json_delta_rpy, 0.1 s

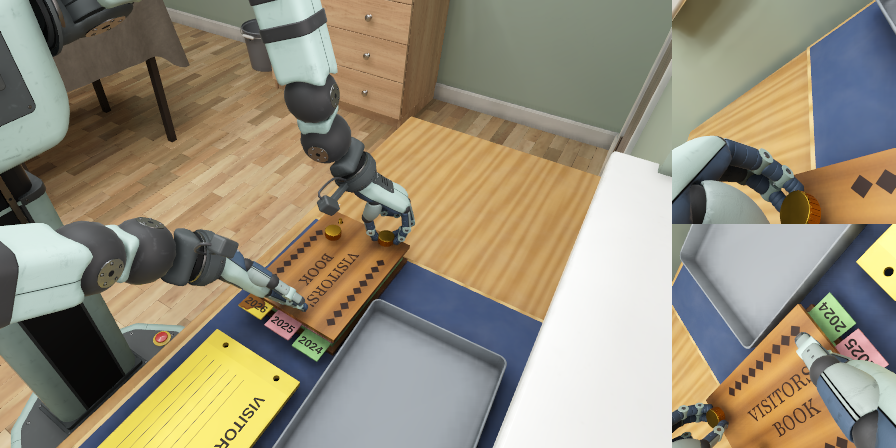R 435 178 145, 19 98 -3, 33 -10 -94, 25, tips 47 87 62, 22 121 81, 4 129 86, -15 121 82. L 491 339 71, -1 -1 -100, -82 -57 2, 20, tips 12 -24 104, 21 -57 105, 5 -57 105, -9 -34 53. Base. Camera 717 -154 595, -40 61 -68, 84 55 1

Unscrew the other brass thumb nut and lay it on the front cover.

{"right": {"grip": 0.34}, "left": {"position": {"x": 0.1, "y": -0.6, "z": 0.0}, "rotation": {"roll": 0.2, "pitch": 0.0, "yaw": 11.4}, "grip": 0.06, "ring": {"ring_x": 0.0, "ring_y": -0.1, "ring_z": -1.4}}}
